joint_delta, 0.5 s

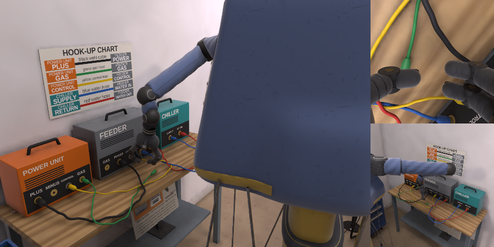R joints 81 57 -113 121 -64 -38 137, 618 -361 85, 28 -14 -95, 94 24 24, 28, tips 0 -26 159, 15 24 160, -15 24 160. Torso joints 873. Base. Camera -77 784 719, 36 -88 -31, -93 -38 -1

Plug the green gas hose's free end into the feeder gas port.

R477475501439425569658501t500500500i500500500m500500500 B500500500
